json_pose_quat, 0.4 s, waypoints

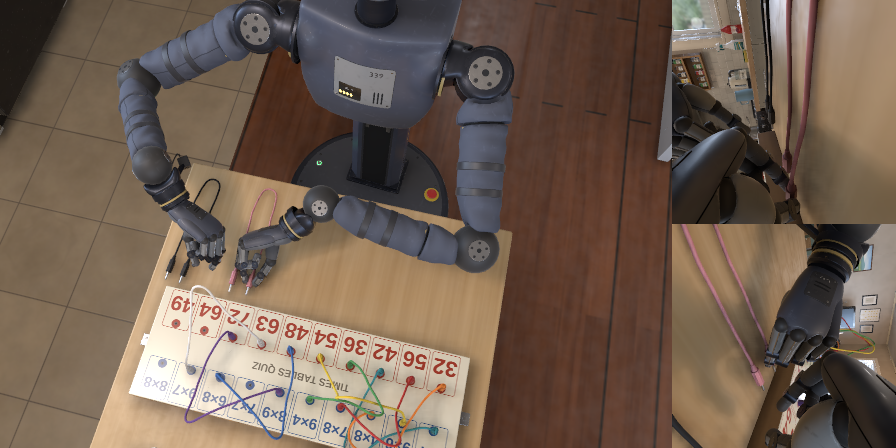R 536 -206 57, 67 8 -74, -6 100 5, 9, tips 15 30 124, 15 64 126, 6 43 74, -10 40 66, -22 39 60. L 530 -112 17, 82 0 -57, -3 100 -5, 0, tips 14 -36 124, 16 -58 126, 6 -44 69, -10 -40 61, -21 -40 55. Base. Camera 842 189 1291, -35 -13 -93, -31 95 -1
{"right": {"position": [0.536, -0.206, 0.057], "rotation": [0.358, -0.019, 0.933, 0.035], "gripper": 0.009, "thumb": [0.015, 0.030, 0.124], "index": [0.015, 0.064, 0.126], "middle": [0.006, 0.043, 0.074], "ring": [-0.010, 0.040, 0.066], "little": [-0.022, 0.039, 0.060]}, "left": {"position": [0.530, -0.112, 0.017], "rotation": [0.464, -0.027, 0.886, -0.015], "gripper": 0.000, "thumb": [0.014, -0.036, 0.124], "index": [0.016, -0.058, 0.126], "middle": [0.006, -0.044, 0.069], "ring": [-0.010, -0.040, 0.061], "little": [-0.021, -0.040, 0.055]}, "base": [0.000, 0.000, 0.000]}

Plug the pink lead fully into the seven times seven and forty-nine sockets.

{"right": {"position": [0.534, -0.155, 0.042], "rotation": [0.387, -0.028, 0.921, 0.041], "thumb": [0.015, 0.029, 0.124], "index": [0.015, 0.064, 0.125], "little": [-0.021, 0.039, 0.060]}, "left": {"position": [0.528, -0.063, 0.033], "rotation": [0.463, -0.027, 0.886, -0.015], "thumb": [0.015, -0.042, 0.122], "index": [0.017, -0.050, 0.124], "middle": [0.006, -0.044, 0.066], "ring": [-0.010, -0.041, 0.058], "little": [-0.021, -0.040, 0.053]}}
